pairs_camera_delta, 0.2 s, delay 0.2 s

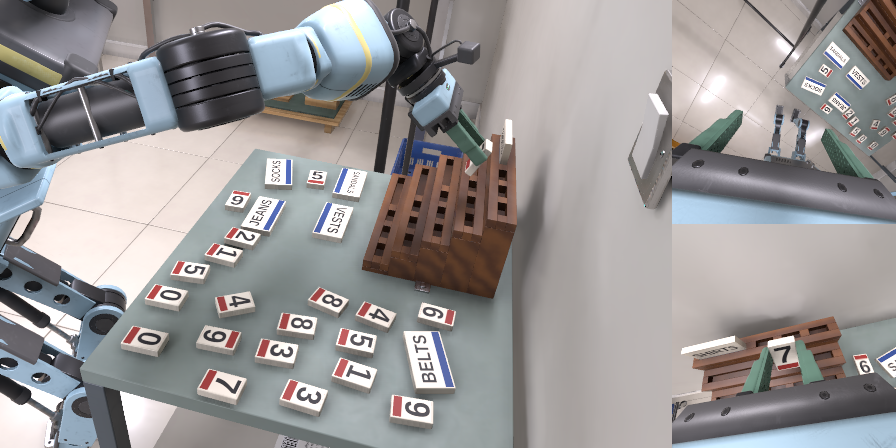R 215 -112 880, 66 70 27, -25 55 -80, 33. L -133 -480 1024, -8 81 57, 21 58 -79, 110. Base. Camera 594, 8 -81 -58

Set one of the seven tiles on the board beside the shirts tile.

R: position x=+47 y=-11 z=+28 rotation rx=-6.6 ry=+12.0 rz=-19.3 grip=-33 | L: position x=+0 y=+1 z=+0 | base forward=+0 left=+0 turn_left=+0.0
